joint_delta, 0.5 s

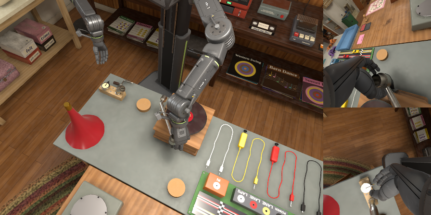R joints 60 35 -85 108 -124 77 32, 472 -57 172, 56 50 -67, -50 -45 -74, 19, tips 12 23 105, 18 55 106, 3 55 105, -10 55 102, -23 57 92. L joints 87 60 -118 61 82 -52 70, 548 532 183, -12 -25 -96, -49 -83 27, 46, tips 11 -8 104, 20 -67 105, 5 -67 105, -9 -36 50, -18 -34 45. Torso joints 849. Base. Camera 850 693 989, -41 -32 -85, -66 75 3

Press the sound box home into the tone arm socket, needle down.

R500500500500500499500500t500500500i500500500r500500500l500500500 L538515516501504455467501t501498500i500498500m501498501r500502504l500500502 B500500500
